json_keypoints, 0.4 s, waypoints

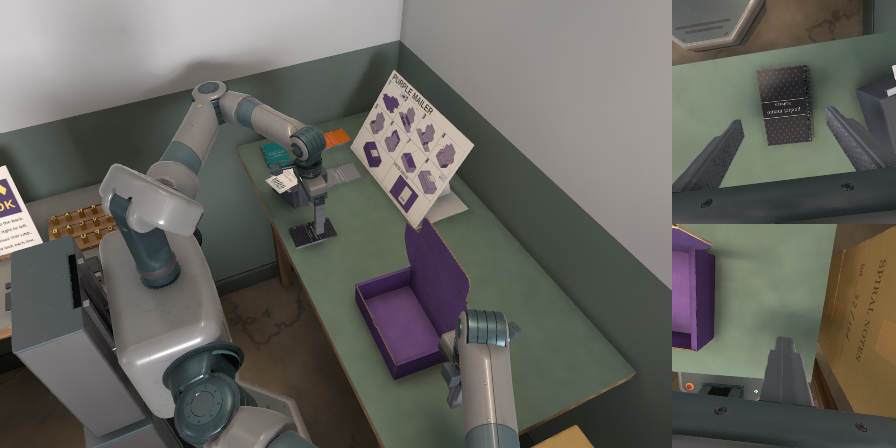R 497 -323 145, 0 0 -100, -6 -100 0, 0. L 451 316 80, 0 0 -100, 0 100 0, 104. Base. Camera 118 -611 1118, 27 62 -74, 91 -41 -1
{"right": {"points": [497.3, -323.4, 265.3, 497.6, -313.4, 145.3, 496.4, -333.4, 145.3]}, "left": {"points": [451.6, 315.3, 200.4, 451.1, 377.6, 80.6, 450.9, 253.6, 80.3]}, "base": [0.0, 0.0, 0.000]}

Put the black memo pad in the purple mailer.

{"right": {"points": [497.9, -324.6, 265.4, 498.3, -314.6, 145.4, 497.1, -334.9, 145.5]}, "left": {"points": [451.4, 320.7, 135.1, 452.9, 383.0, 15.3, 448.0, 259.0, 15.0]}, "base": [0.0, -0.1, 0.000]}
